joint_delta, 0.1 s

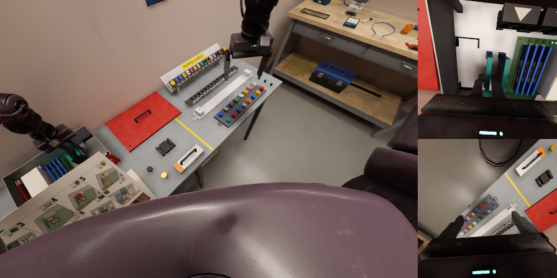R joints 135 27 -132 89 -74 39 142, 536 -201 340, 0 0 -100, 0 100 0, 110. L joints 91 60 -120 58 -65 15 132, 499 544 72, 0 0 -100, -65 76 0, 18. Torso joints 812. Base. Camera 122 -9 666, 48 -8 -87, -17 -99 0

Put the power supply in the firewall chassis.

R500501500502500499500500 L550512480524472501500499 B500500500
